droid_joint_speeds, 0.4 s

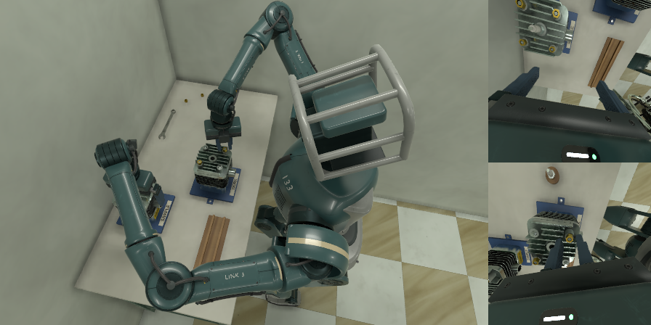R joints 138 35 -125 125 -58 68 141, 339 -134 206, -1 0 -100, -94 -34 1, 25. L joints 106 28 -85 79 -78 104 -37, 510 132 277, 1 0 -100, -100 1 -1, 110. Torso joints 352. Base. Camera 164 432 1016, 10 -53 -84, -98 -20 1

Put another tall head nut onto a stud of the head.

[0.19, 0.06, 0.19, -0.17, 0.30, 0.34, -0.14, 0.77, 0.00, 0.00, 0.00, 0.00, 0.00, 0.00, 0.00, 0.00, 0.000, 0.000, 0.000, 0.000]
